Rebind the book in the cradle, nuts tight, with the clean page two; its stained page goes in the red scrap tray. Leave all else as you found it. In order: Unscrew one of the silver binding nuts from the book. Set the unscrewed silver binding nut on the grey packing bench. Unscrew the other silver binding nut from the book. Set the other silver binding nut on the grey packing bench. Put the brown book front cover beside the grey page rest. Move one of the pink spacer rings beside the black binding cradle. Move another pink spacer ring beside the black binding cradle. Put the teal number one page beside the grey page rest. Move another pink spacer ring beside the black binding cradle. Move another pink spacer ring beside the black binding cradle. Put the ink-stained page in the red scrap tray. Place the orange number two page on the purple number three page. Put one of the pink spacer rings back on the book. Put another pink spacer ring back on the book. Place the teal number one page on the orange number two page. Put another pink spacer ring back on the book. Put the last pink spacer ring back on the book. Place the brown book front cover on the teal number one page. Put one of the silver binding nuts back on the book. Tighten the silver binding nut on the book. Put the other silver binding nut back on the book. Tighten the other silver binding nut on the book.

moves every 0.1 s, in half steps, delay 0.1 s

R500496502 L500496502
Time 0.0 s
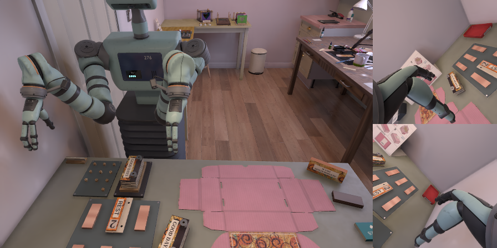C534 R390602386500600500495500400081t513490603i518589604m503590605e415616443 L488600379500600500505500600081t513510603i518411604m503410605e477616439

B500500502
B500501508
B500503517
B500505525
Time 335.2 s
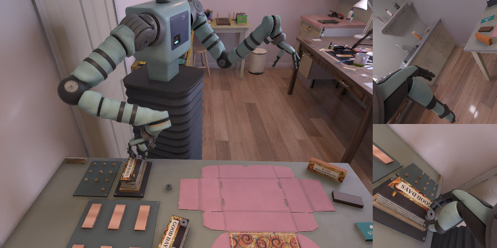C534 R448654420500600500400500508031t512518604i520562605m506562605e407580417 L613600516500600500408500539081t513510603i518411604m503410605e547605557

R498496502498426500500t501503500i500499500m500499500
R498496504500448500500t501508499i500497500m499497499
R498500504500474500500t500504500i500497500m500496500e492508514
R500504502t500503500i500491500m500496500
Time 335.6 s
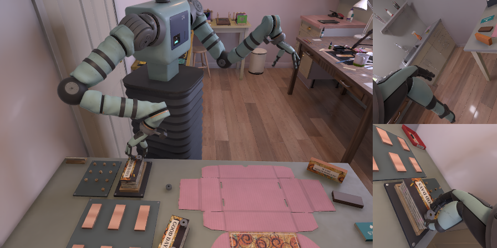C534 R448654420500600500406500467023t513523604i520559605m505559605e405581420 L613600516500600500408500539081t513510603i518411604m503410605e547605557

Rt500502501i500496501m500496501
R500498502500504500500t500503500i500496500m500496500
R500496502500518500500t500503500i500501500m500495500
R500496502498540500500i500497499m500499499
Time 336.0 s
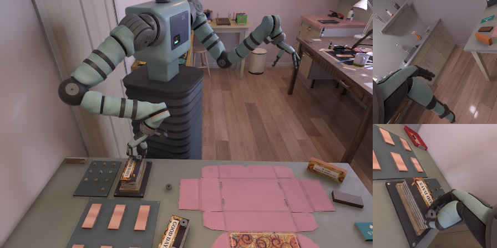C534 R448655420500600500404500473018t513524605i520555606m506555605e405582419 L613600516500600500408500539081t513510603i518411604m503410605e547605557

R500498502500568500500t501508497i499494498m500497498e512496486
R500498502500590500500t502514496i499491498m499495498
R500496500500598500500t503516495i498491498m499494498e500490494
R500496500500598500500t503514495
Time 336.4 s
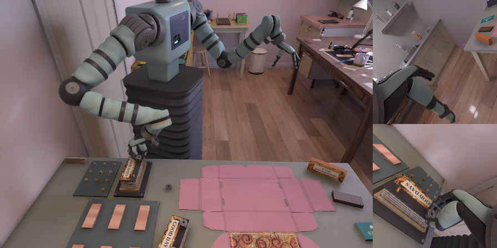C534 R449655420500600500406500534015t512526604i520554605m505553605e407580417 L613600516500600500408500539081t513510603i518411604m503410605e547605557

R498496502500598500500t503515495i498490497m500494498e480492514
R498496502500596500500
R498496502500576500500i499489497
R500496502500552498500t503511497i499492498m500496499
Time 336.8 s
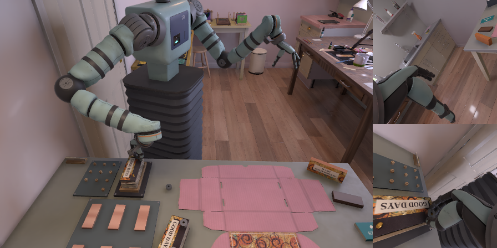C534 R448655420499600500448500586014t511526604i520554606m505553605e402578420 L613600516500600500408500539081t513510603i518411604m503410605e547605557

R500498502500528498500t501504499i499498499m500499499
Rt500499500i499501500m500501500
Ri499502500m500501500
Rt501499500i500502500m500502500
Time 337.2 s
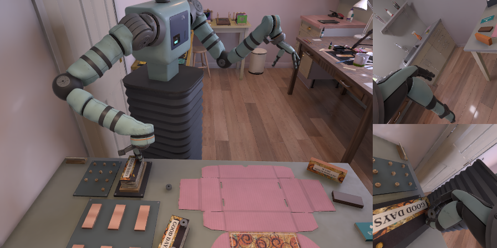C534 R448655420500600500459500591018t511524604i520555606m505554605e401578422 L613600516500600500408500539081t513510603i518411604m503410605e547605557

Rt501498500i500503500m500502500
Rt501494500i500507500m500506500
Rt501493500i500506500m500506500
Rt501495500
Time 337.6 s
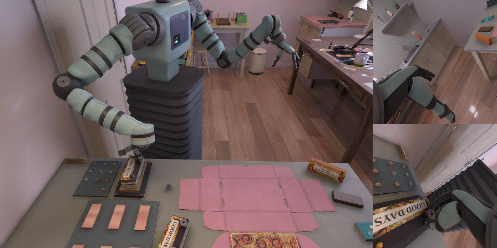C534 R448655419500600500459500591028t512520604i520561606m505559605e401578422 L613600516500600500408500539081t513510603i518411604m503410605e547605557

hold
hold
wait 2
R500496502498480500500e506504496
R498494504498458502500
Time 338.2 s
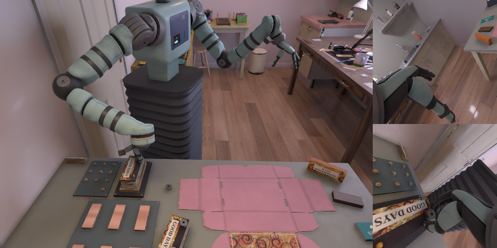C534 R448655419500600500457500590032t512517604i520562606m505561605e401578421 L613600516500600500408500539081t513510603i518411604m503410605e547605557

R500494504500432502500
R500494502500412500500e526504478
R500494502500402500500
R498496504500400500500e516510492
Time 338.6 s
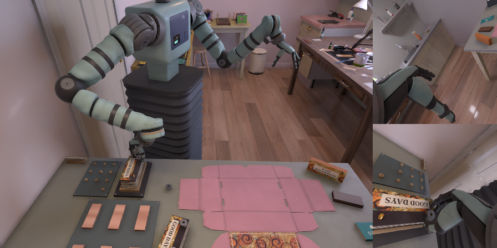C534 R448654420500600500416500554032t512517604i520562606m505561605e407579417 L613600516500600500408500539081t513510603i518411604m503410605e547605557

R498496502500402500500
R498494504500406500500t500502500i500497499m500498500e496514514
R500494504500424500500t501504500m500499500
R498498504498448500500t500502501i500497500
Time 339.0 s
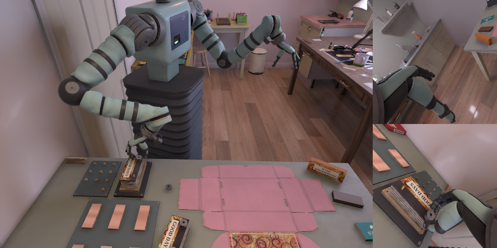C534 R448654420500600500401500484030t512518604i520561605m505560605e406581419 L613600516500600500408500539081t513510603i518411604m503410605e547605557

R498502502498474500500t500506500i500493500m500494500
R500502502t500504500i500491500m500491500
R500500502t500505500i500495500m500496500
R500498502500504500500t500499500i500496500m500496500
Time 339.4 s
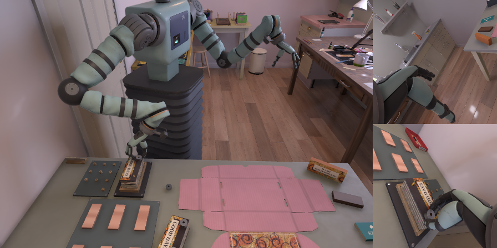C534 R448654420500600500406500466019t513523604i520554605m505554605e405582420 L613600516500600500408500539081t513510603i518411604m503410605e547605557

R500498502500520500500t500503499i500499499m500500499
R500498502500540500500t501509497i499496498m500496498e508502494
R500498502500568500500t502516495i499494497m500495497
R500498502500590500500m500494498
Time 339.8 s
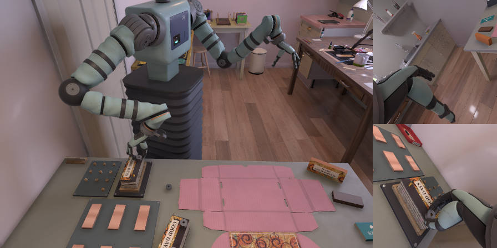C534 R448655420500600500401500488016t513524604i520553605m505554604e407581418 L613600516500600500408500539081t513510603i518411604m503410605e547605557

R500496502500598500500i499494499m500493498e500490494
R500496502500600500500
R498496502500598500500
R498496502500594500500m499492497e472498523
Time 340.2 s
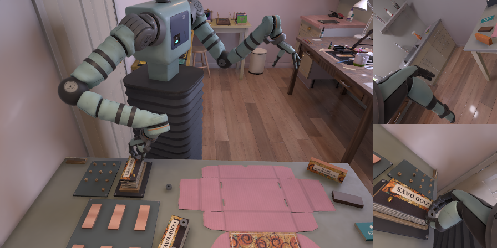C534 R448655420499600500419500559015t512525604i520552605m506554605e405579418 L613600516500600500408500539081t513510603i518411604m503410605e547605557

R500496502498576498500
R500496502498552498500t503510498i499496499m499494498
R500498502500526500500t501503499i500499499m500498499
R500498502500508500500t501499500i500501500m501501500
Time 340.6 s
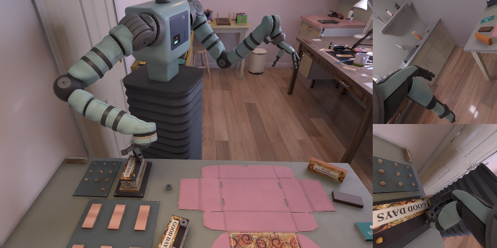C534 R448654420500600500458500591015t511525604i520552605m505554605e401579422 L613600516500600500408500539081t513510603i518411604m503410605e547605557

Rt501499500i500502500m501502500
Rt501498500i500502500m501502500
Rt501498500i500503500m500503500
Rt501494500i500507500m500506500
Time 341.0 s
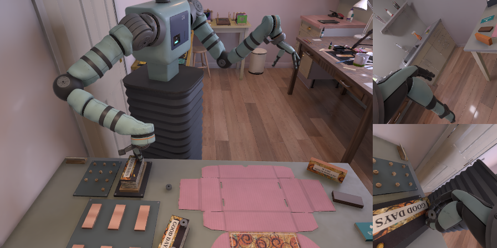C534 R448654419500600500459500591020t511523604i521554605m506556605e401579422 L613600516500600500408500539081t513510603i518411604m503410605e547605557

Ri499508500
Ri499505500
hold
hold
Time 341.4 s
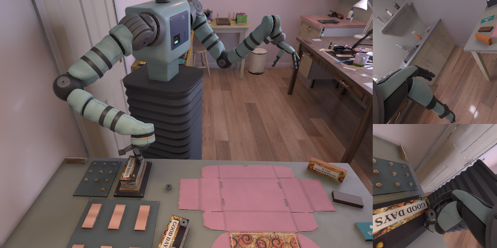C534 R448655419500600500459500591031t512518604i520561605m506562605e401579422 L613600516500600500408500539081t513510603i518411604m503410605e547605557

hold
R500496502500482500500t501499501
R500496504500458500500
R500496504500432500500
R498494502500412500500e526504478
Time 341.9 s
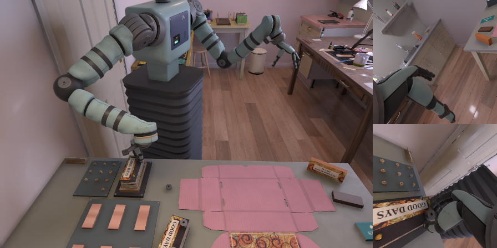C534 R448654420500600500440500580032t512517605i520561605m506562605e404579419 L613600516500600500408500539081t513510603i518411604m503410605e547605557

R498494502500402502500
R500494502498400502500e516508490
R500494502500402500500
R498496504500406500500t500503500i500498500m500497500e492514516
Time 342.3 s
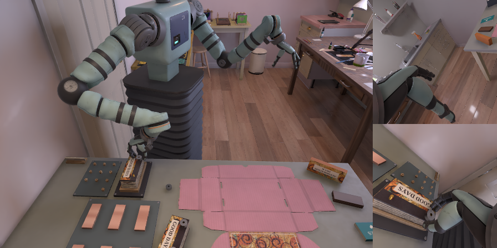C534 R448654420500600500402500518032t513517605i520561605m506562605e407580417 L613600516500600500408500539081t513510603i518411604m503410605e547605557

R498498504500424500500t500504499i500499500m500499500
R498496504500448500500t501508499i500497500m500497500
R498500502498474500500t500504500i500497500m500496500
R500504502t500503500i500491500m500495500
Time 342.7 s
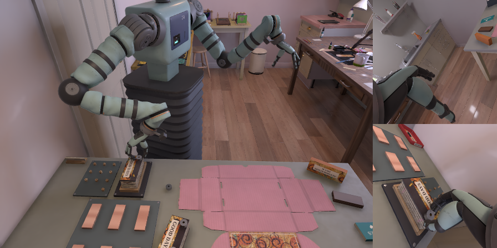C534 R448654420500600500405500468025t513522604i520559605m506560605e405582420 L613600516500600500408500539081t513510603i518411604m503410605e547605557

R500502502500500500500t499502500i500496500m500495500
R500498502500504500500t500498500i500496500m500495500
R500496502500520500500i500501500m500495500
R500496502500540498500t500503499i500498499m500499499e508500494
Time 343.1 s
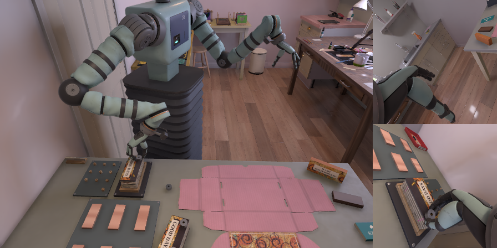C534 R448655420499600500405499470019t513522604i520554605m506554605e406582420 L613600516500600500408500539081t513510603i518411604m503410605e547605557

R500498502500566498500t501511498i499495499m499498498
R498498502500590500500t501512497m499497498e508492486
R500496502500598500500t502511497i499495499m499495498
R500496502500600500500t502509498e490490502
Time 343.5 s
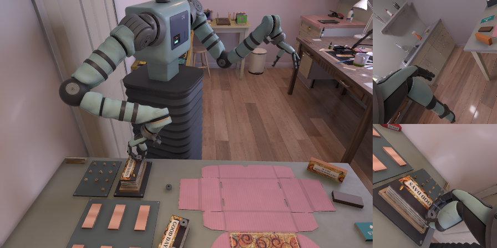C534 R448655420500600500403500524016t512525604i520553605m505554605e407581417 L613600516500600500408500539081t513510603i518411604m503410605e547606557

R500496502500600500500t502507498
R500496502500594500500t503507498e476496522
R498496502500574500500t504508498
R498496502500552500500t503507499i499497499m500496499
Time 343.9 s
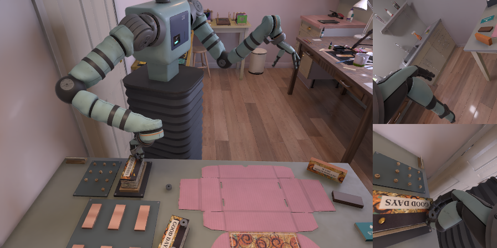C534 R448654420500600500443500582016t511525604i520553605m505553604e402579421 L613600516500600500408500539081t513510603i518411604m503410605e547605557

R500498502500528500500t501502500i500498500m501500500
R500498502t501500500i500499500m500502501
Rt501499500i500501500m500503500
Rt501498500i500502500m499503500
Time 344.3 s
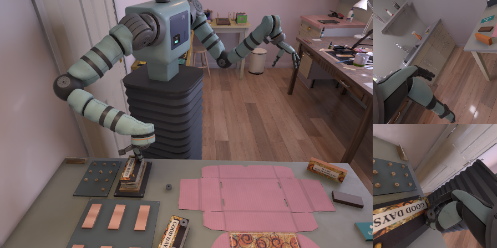C534 R448654420499600500459499591018t510523604i520554605m505554605e401579422 L613600516500600500408500539081t513510603i518411604m503410605e547605557

Rt501498500m500503500
Rt501495500i500506500m500505500
Rt501496500i500506500m500505500
Rt502496500m500504500
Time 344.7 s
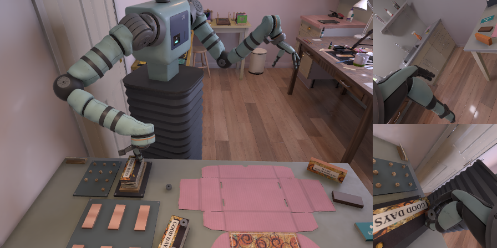C534 R448654420500600500459500591025t511520604i520558605m505558605e401579422 L613600516500600500408500539081t513510603i518411604m503410605e547605557

hold
Ri500501500m501501500
hold
hold
R500496502498480498500
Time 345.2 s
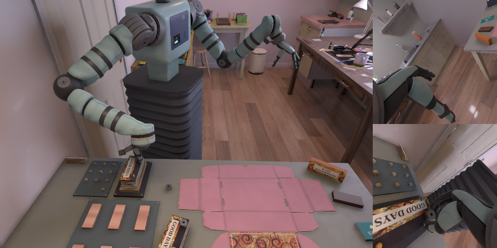C534 R448654420500600500459500591031t512517604i520561605m506562605e401579422 L613600516500600500408500539081t513510603i518411604m503410605e547605557

R500496502498458498500
R500496504500434500500e522504480
R500496502500412502500
R500494502500402500500e522506482
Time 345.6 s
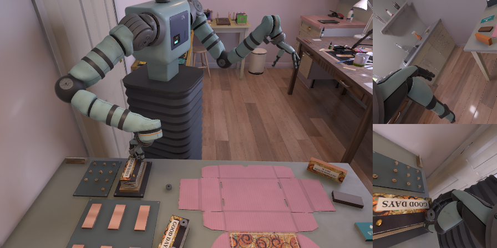C534 R448654420500600500421500561032t512517604i520561605m506562605e405579418 L613600516500600500408500539081t513510603i518411604m503410605e547605557

R498494502500400500500
R498496504498400500500e504512504
R498496504498406500500t500502501i500498500m500498501
R498496504500426500500t500503500m500499500e488510520
